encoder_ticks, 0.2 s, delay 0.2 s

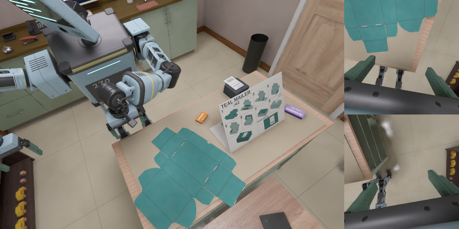R joints 8 119 20 108 118 -85 25, 413 -432 352, 0 0 -100, 0 -100 0, 110. L joints 109 2 -64 77 80 -114 72, 497 -28 323, 0 0 -100, -2 -100 0, 110. Torso joints 442. Base. Camera 948 -18 917, -56 24 -79, 50 86 -10
2136,3401,2276,3272,3385,1086,2334,110,3286,2065,1320,2929,2959,748,2868,110,442,0,0,2048

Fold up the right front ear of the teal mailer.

2137,3400,2276,3272,3385,1084,2333,110,3309,2223,1189,3092,3056,863,2712,73,442,0,0,2048
